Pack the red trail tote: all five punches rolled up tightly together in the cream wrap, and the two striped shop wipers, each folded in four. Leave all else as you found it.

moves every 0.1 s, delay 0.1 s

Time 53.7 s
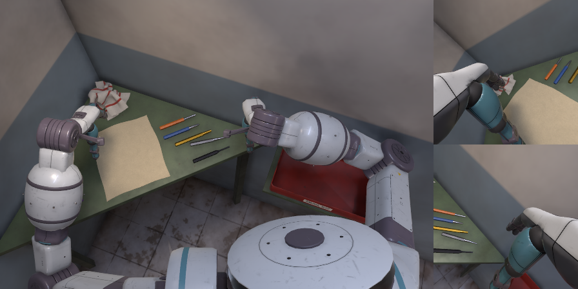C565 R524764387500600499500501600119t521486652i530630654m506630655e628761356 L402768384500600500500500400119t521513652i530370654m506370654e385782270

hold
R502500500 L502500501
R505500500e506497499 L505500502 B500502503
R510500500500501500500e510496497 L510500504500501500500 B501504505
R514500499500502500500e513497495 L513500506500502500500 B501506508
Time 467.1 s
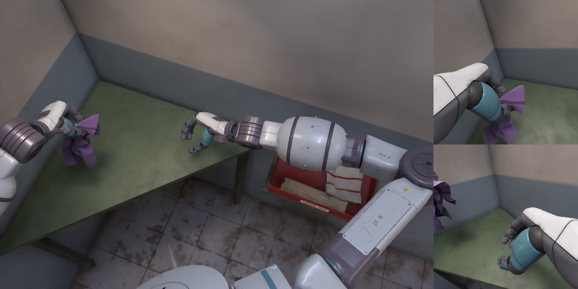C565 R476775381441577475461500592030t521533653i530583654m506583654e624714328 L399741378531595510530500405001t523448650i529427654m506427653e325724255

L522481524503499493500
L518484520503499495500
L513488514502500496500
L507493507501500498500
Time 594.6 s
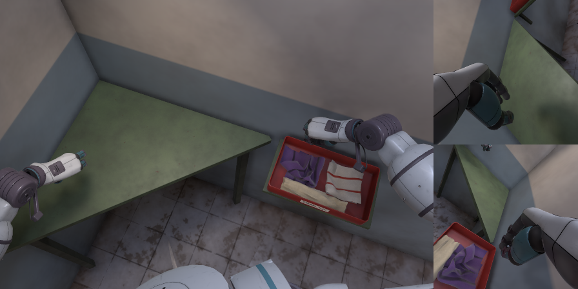C565 R577765378504598522410493544000t521553652i531565654m506562654e652702258 L379778361473587542416500445028t521466653i530418654m506418654e322747227

R503511498t500479501i500522501m499523502
R505516496499499500500t501472502i501526502m500526501
R505520495t500472501i500523500m500524500
R505522496499499501500t500483500i499513499
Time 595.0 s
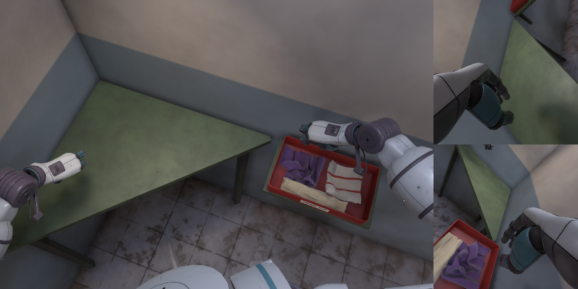C565 R578770377503598521410494543037t521530653i531589656m506586655e652702258 L379778361473587542416500445028t521466653i530418654m506418654e322747227

R505522496499498501500t500492500
R505522496t500498500
R505521496i499500500
R506522495499499500500t500501500i500499500
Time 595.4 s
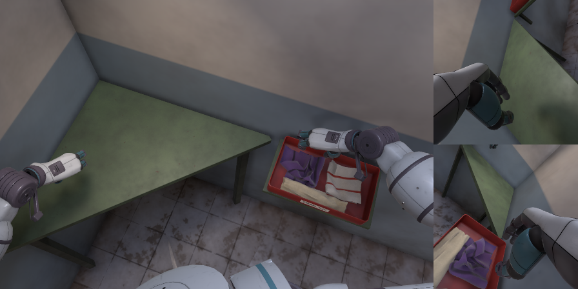C565 R580780375502598520409493542058t521518653i530598655m505596655e652702258 L379778361473587542416500445028t521466653i530418654m506418654e322747227

R506522495
R505522495499499501500
R505522496499499501500e500507502
R505521496499498500500
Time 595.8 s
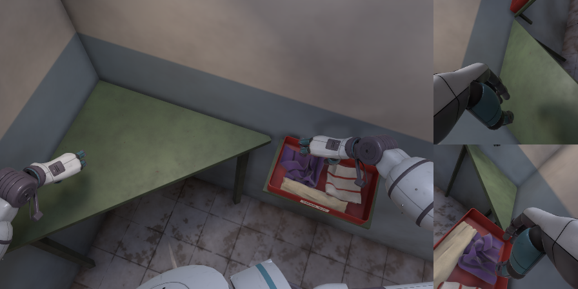C565 R582789374501598519409493541057t521519653i530597655m505596655e652703258 L379778361473587542416500445028t521466653i530418654m506418654e322747227

R505521496
R505522495499499501500
R505521496499499501500
R504516497
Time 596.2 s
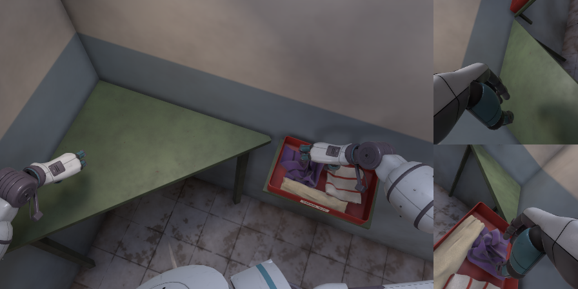C565 R584798372500598518408493539057t521519653i530597655m505596655e652705259 L379778361473587542416500445028t521466653i530418654m506418654e322747227

R503511498
R501509498
R500509499
R500511500
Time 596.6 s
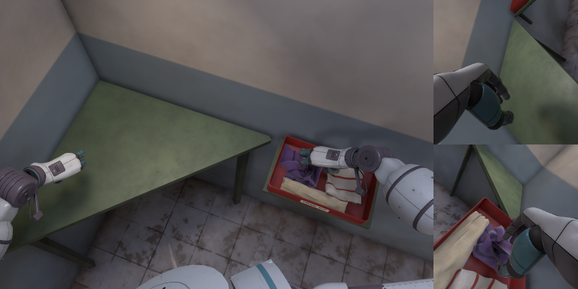C565 R585803371500598518408493538057t521519653i530597655m505596655e652706259 L379778361473587542416500445028t521466653i530418654m506418654e322747227

R500514500
R500515500
R500515500
R500515500
